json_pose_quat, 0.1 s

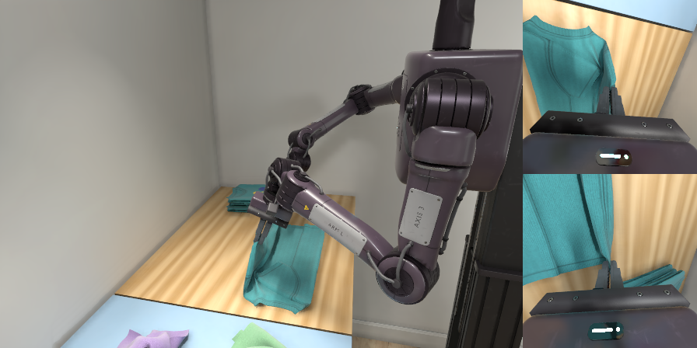R 506 -222 60, 34 3 -94, 94 8 34, 3. L 463 86 131, 35 4 -94, 93 8 35, 3. Base. Camera 165 847 610, 33 -88 -34, -94 -34 -3
{"right": {"position": [0.506, -0.222, 0.060], "rotation": [0.116, 0.666, 0.726, 0.128], "gripper": 0.003}, "left": {"position": [0.463, 0.086, 0.131], "rotation": [0.119, 0.664, 0.726, 0.134], "gripper": 0.003}, "base": [0.000, 0.000, 0.000]}

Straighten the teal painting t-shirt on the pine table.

{"right": {"position": [0.498, -0.222, 0.059], "rotation": [0.129, 0.663, 0.723, 0.145], "gripper": 0.000}, "left": {"position": [0.443, 0.084, 0.128], "rotation": [0.135, 0.661, 0.724, 0.147], "gripper": 0.000}}
